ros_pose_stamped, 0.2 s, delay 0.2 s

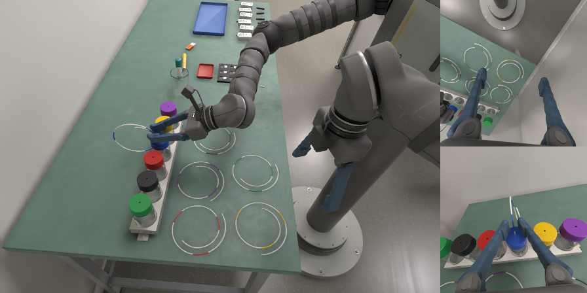R 770 -85 931, 86 -28 -42, -31 -95 0, 20. L 446 208 1030, 0 0 -100, 0 100 0, 124. Camera 727 450 1490, -18 -61 -77, -97 24 3
right_pose: {position: {x: 0.7695, y: -0.0846, z: 0.9309}, orientation: {x: 0.834, y: -0.131, z: 0.530, w: 0.083}}
right_gripper: {position: 0.0201}
left_pose: {position: {x: 0.4457, y: 0.2079, z: 1.0299}, orientation: {x: 0.000, y: 1.000, z: 0.000, w: 0.000}}
left_gripper: {position: 0.1240}

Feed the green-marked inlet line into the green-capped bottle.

right_pose: {position: {x: 0.7486, y: -0.0781, z: 0.9559}, orientation: {x: 0.874, y: -0.136, z: 0.462, w: 0.074}}
right_gripper: {position: 0.0206}
